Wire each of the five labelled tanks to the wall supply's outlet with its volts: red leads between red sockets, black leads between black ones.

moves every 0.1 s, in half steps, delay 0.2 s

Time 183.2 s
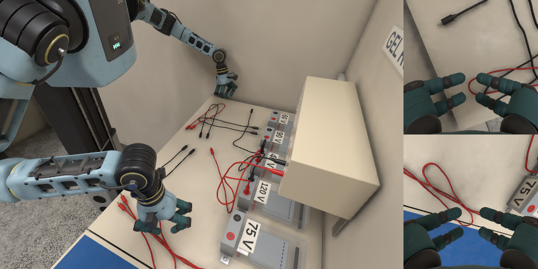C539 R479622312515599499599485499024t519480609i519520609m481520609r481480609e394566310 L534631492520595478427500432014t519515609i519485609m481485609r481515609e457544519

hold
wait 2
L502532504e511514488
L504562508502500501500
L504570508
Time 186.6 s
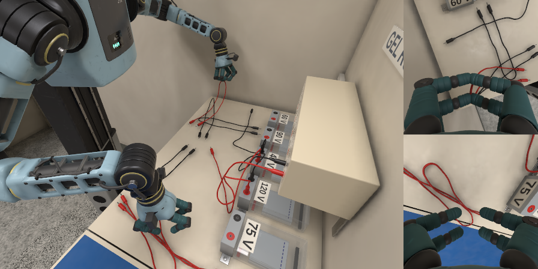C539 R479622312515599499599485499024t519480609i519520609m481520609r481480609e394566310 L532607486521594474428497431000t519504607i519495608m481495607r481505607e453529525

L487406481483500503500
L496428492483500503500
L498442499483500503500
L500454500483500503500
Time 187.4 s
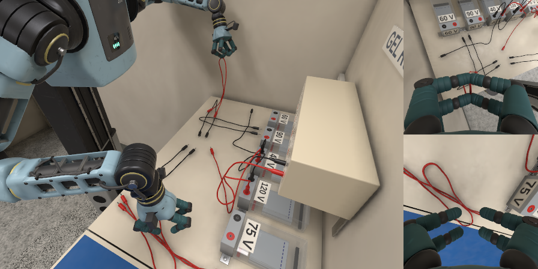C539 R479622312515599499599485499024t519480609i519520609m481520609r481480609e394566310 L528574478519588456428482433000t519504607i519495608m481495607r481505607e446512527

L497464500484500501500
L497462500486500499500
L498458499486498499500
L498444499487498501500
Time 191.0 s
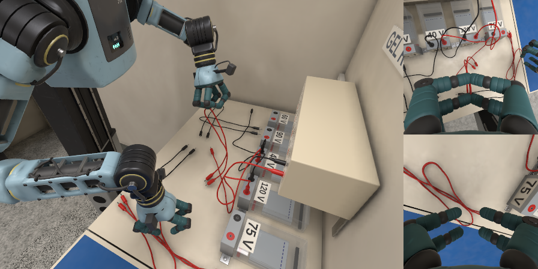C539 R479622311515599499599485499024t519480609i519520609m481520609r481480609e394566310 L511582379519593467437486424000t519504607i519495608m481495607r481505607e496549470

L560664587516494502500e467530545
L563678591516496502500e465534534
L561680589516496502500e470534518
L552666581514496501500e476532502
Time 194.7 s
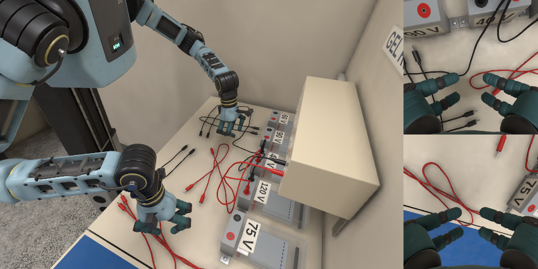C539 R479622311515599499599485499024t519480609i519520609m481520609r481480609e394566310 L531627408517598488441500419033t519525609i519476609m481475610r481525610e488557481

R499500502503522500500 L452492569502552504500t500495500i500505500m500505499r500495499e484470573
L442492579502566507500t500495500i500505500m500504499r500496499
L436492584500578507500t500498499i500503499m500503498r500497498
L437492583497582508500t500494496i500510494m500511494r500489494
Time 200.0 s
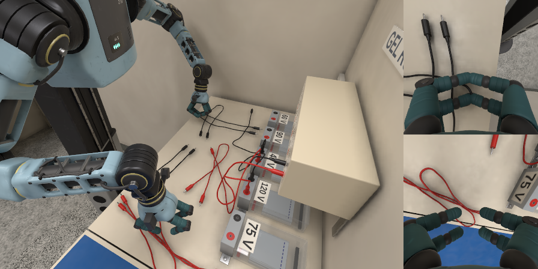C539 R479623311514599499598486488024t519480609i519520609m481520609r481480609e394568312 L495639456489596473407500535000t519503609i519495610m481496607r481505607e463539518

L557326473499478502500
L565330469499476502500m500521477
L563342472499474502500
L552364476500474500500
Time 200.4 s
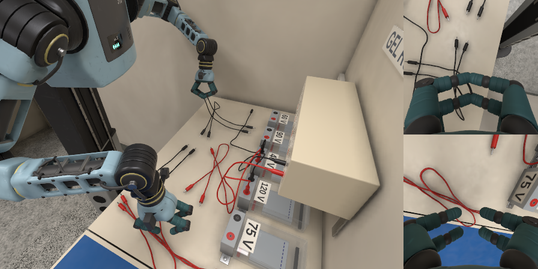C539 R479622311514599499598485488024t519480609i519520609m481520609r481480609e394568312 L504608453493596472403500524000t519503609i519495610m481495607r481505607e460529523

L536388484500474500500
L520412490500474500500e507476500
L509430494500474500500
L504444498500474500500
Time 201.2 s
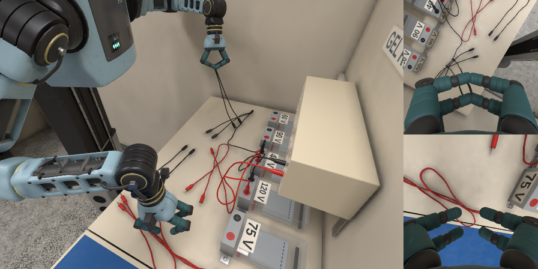C539 R479622311514599499598486488024t519480609i519520609m481520609r481480609e394568312 L514577449501596471400500495000t519503609i519495610m481496607r481505607e463522523

L503470500500474500500
L502470501500474500500
L502464501500474500500
L502454501498474499500
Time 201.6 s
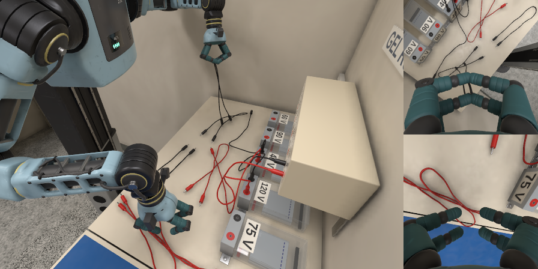C539 R479622311514599499598486488024t519480609i519520609m481520609r481480609e394568312 L515571449506596472403500478000t519503609i519495610m481495607r481505607e462521523

L502440501498474499500
L502428501500476500500
L503418502500480500500
L512416504502484501500
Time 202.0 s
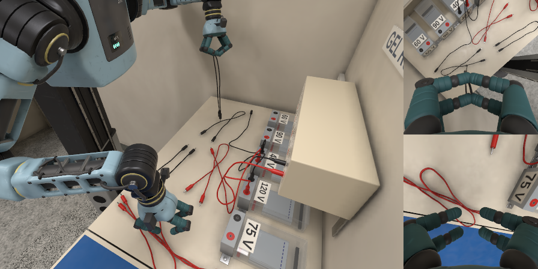C539 R479622311514599499598486488024t519480609i519520609m481520609r481480609e394568312 L516562449511595472407500463000t519503609i519495610m481496607r481505607e462519523

L524428508500488500500
L538458513502492501500
L551490518500494500500
L559520521502494501500
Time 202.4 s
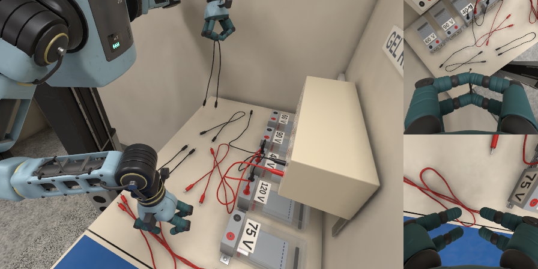C539 R479622311514599499598486488024t519480609i519520609m481520609r481480609e394568312 L519549450513596474411500454000t519503609i519495610m481495607r481505607e464517522

L563536522
L565546523500494500500
L566546521501494498500e521510488
L565548523501494498500e522508487
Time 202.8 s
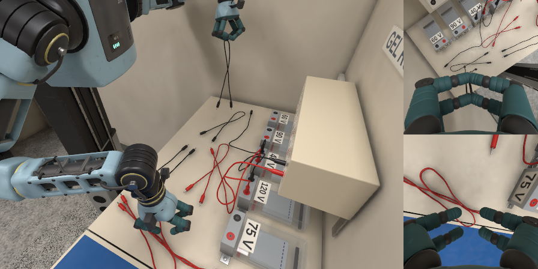C539 R479622311514599499598486488024t519480609i519520609m481520609r481480609e394568312 L529552454513596475413499451000t519503609i519495610m481496607r481505607e469518520

L563546522501494498500
L559548521501492498500
L546548512503488500500
L522548494503486500500
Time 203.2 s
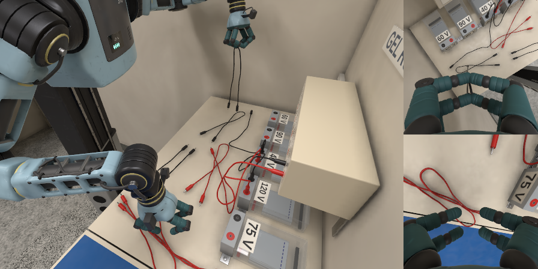C539 R479623311514599499598486488024t519480609i519520609m481520609r481480609e394568312 L541560458513596475414498448000t519503609i519495610m481496607r481505607e473520518

L498548476503484500500
L483544465503484500500
L477542463503484500500
L477542463502484501500
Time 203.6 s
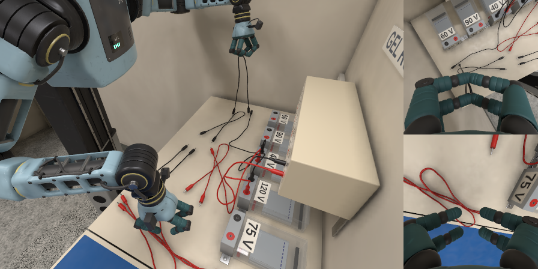C539 R479622311514599499598486488024t519480609i519520609m481520609r481480609e394568312 L545569457515596478419499441000t519503609i519495610m481496607r481505607e476523516

L477546463502484501500
L476552462502484501500
L470564456502484501500
L463584446502484501500
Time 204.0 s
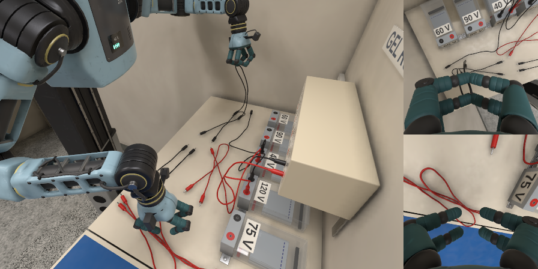C539 R479622311514599499598486488024t519480609i519520609m481520609r481480609e394568312 L541576451516597481425499434000t519503609i519495610m481496607r481505607e477525514

L457604434502484501500
L451626424502484501500e526550462
L449642418502484501500e528560451
L449650418502484501500
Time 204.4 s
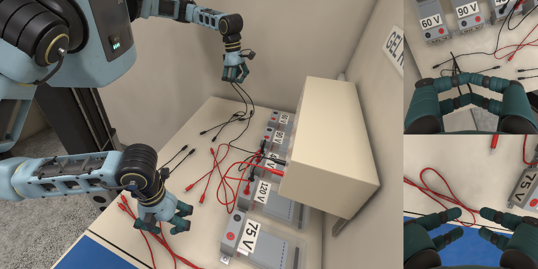C539 R479622311514599499598486488024t519480609i519520609m481520609r481480609e394568312 L536592441517597483432499427000t519503609i519495610m481496607r481505607e479531511

L449652421502484501500
L450648426502482501500
L454638434502484501500
L461618444500486500500e503564435
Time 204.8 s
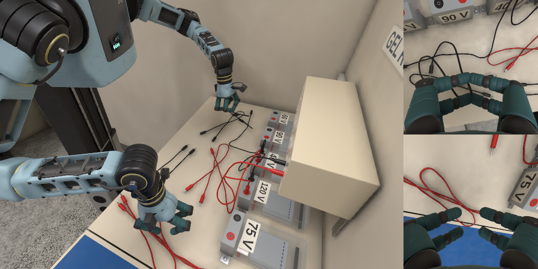C539 R479623311514599499598486488024t519480609i519520609m481520609r481480609e394568312 L528617427517598487439499420000t519503609i519495610m481495607r481505607e484542502

L471590461501488498500e501546448
L482556477501490498500
L490528490
L497510498
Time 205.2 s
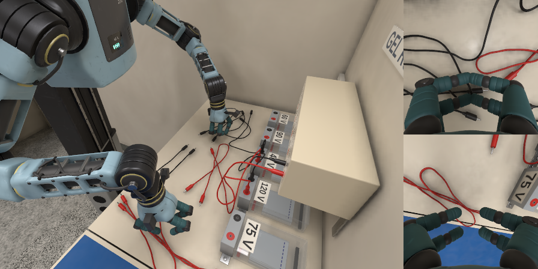C539 R479623311514599499598486488024t519480609i519520609m481520609r481480609e394568312 L522637418517598489446500416000t519503609i519495610m481495607r481505607e485554490

hold
hold
hold
hold
L499506502t500485484i500523471m500520478r500480477
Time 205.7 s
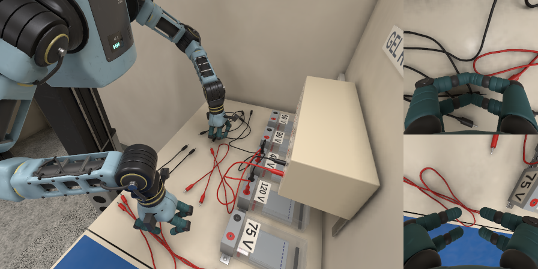C539 R479623311514599499598486488024t519480609i519520609m481520609r481480609e394568312 L521639417517598489448500415000t519503609i519495610m481495607r481505607e485556488

L499512502t500494492i500514483m500510489r500489488
L497514500t500511499i500494496m500492500r500507499
L499512502t500519501i500481499m500481502r500519502
Lm500479502r500521502
L499502502t500513502m500483502r500518502
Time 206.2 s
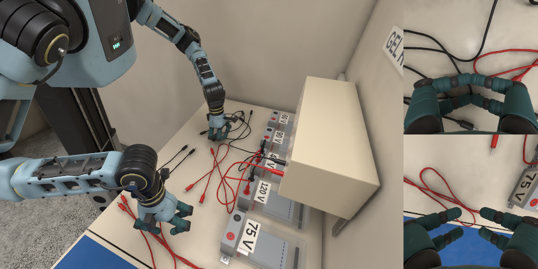C539 R479623311514599499598486488024t519480609i519520609m481520609r481480609e394568312 L521641417517598489448500415000t519506607i519495608m481494607r481506607e485557488

Lm500492501r500508501
L497498500m500498500r500501500
L499490502
L499478502i500499500
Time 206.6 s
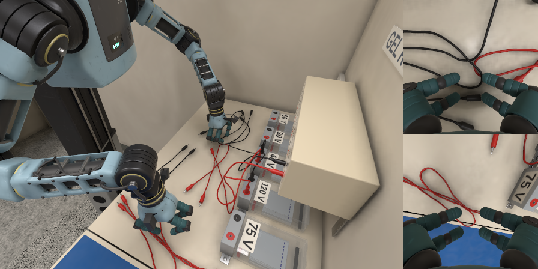C539 R479623311514599499598486488024t519480609i519520609m481520609r481480609e394568312 L521642417517598489448500415031t519524610i519476609m481475609r481525609e485557487

L499462502
L497450500
L497434500
L499428502
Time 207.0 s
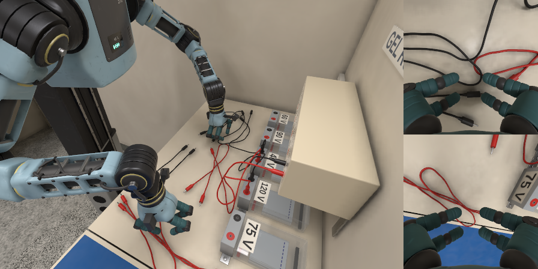C539 R479623311514599499598486488024t519480609i519520609m481520609r481480609e394568312 L521638417518598489448500415032t519524610i519475609m481475609r481525609e485556488

L499444502e511476513
hold
hold
L498498499
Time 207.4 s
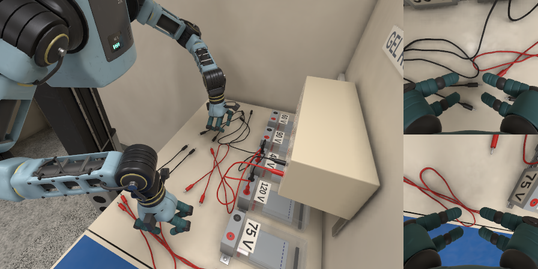C539 R479623311514599499598486488024t519480609i519520609m481520609r481480609e394568312 L521628417518598489448500415033t519524610i519475609m481475609r481525609e486552492

hold
R497498500500502500500 L496498502500498500500t500496500i500505500m500505500r500495500
R497498500500510500500 L489496515494486501500t500495497i500508496m500508496r500492496
R497498500503516500500 L480494527489470505500t500496500i500504500m500504500r500496500
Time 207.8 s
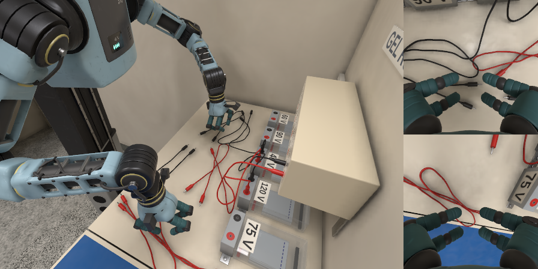C539 R479623311514599499598486488024t519480609i519520609m481520609r481480609e394568312 L521627417518598489448500415033t519524610i519475609m481475609r481525609e486551492

R498498503503516500500 L472494539485448507500t500493496i500509495m500509495r500491495
L468496544485432511500t500500501i500500501m500500501r500500501
L470500545488422513500i500499502m500499502r500501502
R497500500 L469506542493418517500i500496503r500504503
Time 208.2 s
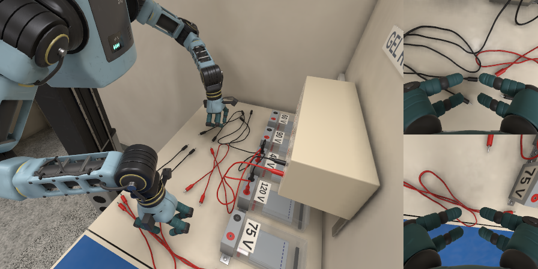C539 R479622311514599499597486481024t519480609i519520609m481520609r481480609e394569313 L518626420517598487461495408021t519519608i519481608m481481607r481519607e483551496

L473512537499418522500e458534509
L474516533505420524500e423584483
L474524533511422525500e388622450
L471534536514426525500e372630424
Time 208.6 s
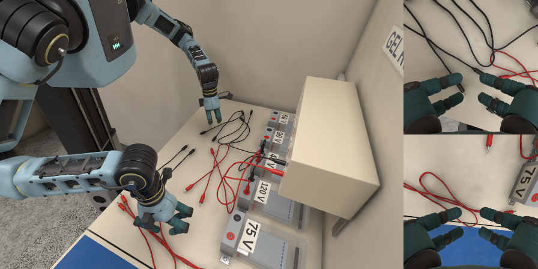C539 R479622311514599499597486480024t519480609i519520609m481520609r481480609e394569314 L513627428513599490514488402023t519520609i519480609m481481609r481520609e476554501

L470556535512446521500e388600423
L474568525509470512500e416566438
L484556515e450534463
L492530507503498500500
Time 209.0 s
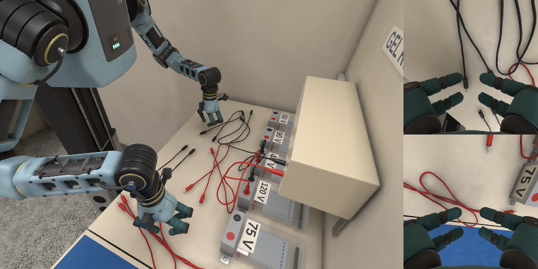C539 R479622311514599499597486480024t519480609i519520609m481520609r481480609e394569314 L509632433502600498550497413024t519520609i519480609m481480609r481520609e458573491

hold
hold
hold
L497508500
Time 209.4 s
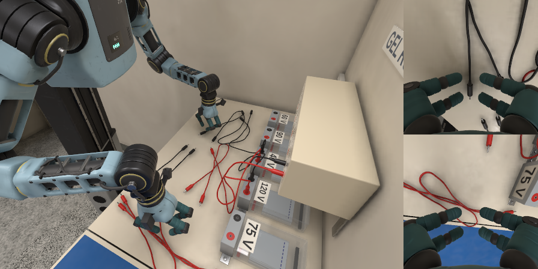C539 R479622311514599499597486480024t519480609i519520609m481520609r481480609e394569314 L507639435500600500554500416024t519520609i519480609m481480609r481520609e451577487

L496518502501498498500e487508491
L495530504e480512480
L496532502e473516473
L497530500e477514473
L497524500e482512477
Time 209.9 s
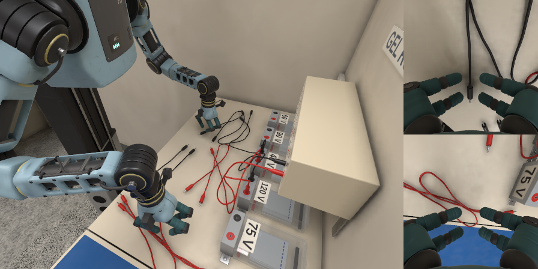C539 R479622311514599499597486480024t519480609i519520609m481520609r481480609e394569314 L507641435500600500554500416024t519520609i519480609m481480609r481520609e450578485

L499514502
L499506502
hold
Lm500499500
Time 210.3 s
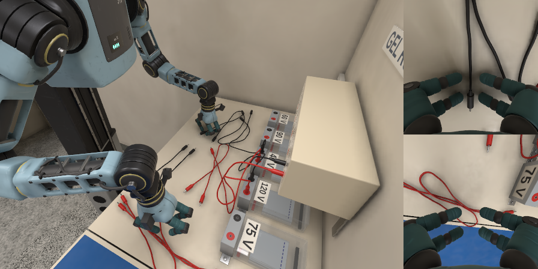C539 R479622311514599499597486480024t519480609i519520609m481520609r481480609e394569314 L507646435500600500555500416024t519520609i519480609m481480609r481520609e447580481

hold
L499504502t500495500i500505500m500505500r500495500
L499506502
L499508502t500495500e492504491
Lt500495500i500505500m500504500r500496500e490504490
L498508503t500496501i500504501m500504501r500496501
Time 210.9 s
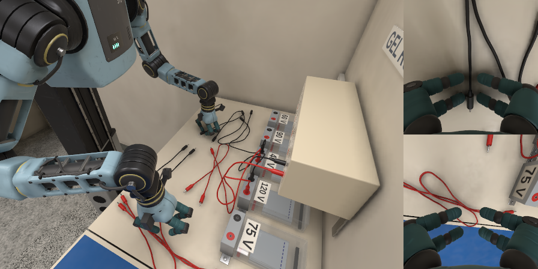C539 R479622311514599499597486480024t519480609i519520609m481520609r481480609e394569314 L507646435501600500555500416016t519516609i519484609m481484608r481516608e447581481

Lt500496501i500504501m500504501r500496501
Lt500496501i500504501m500504501r500496501
Lt500496501i500504501m500498501r500501501
Lt500495501i500504501r500502501
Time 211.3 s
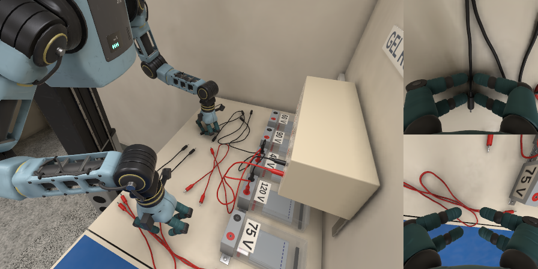C539 R478622311514599499597486480024t519480609i519520609m481520609r481480609e394569314 L507646435501600500555500416006t519511609i519488608m481488608r481512608e446581480

Lt500495501i500505501
Lt500499500i500501500m500500501r500500501
Lt500494495i500511492m500511493r500489493
L498510503t500488488i500519482m500520483r500480483
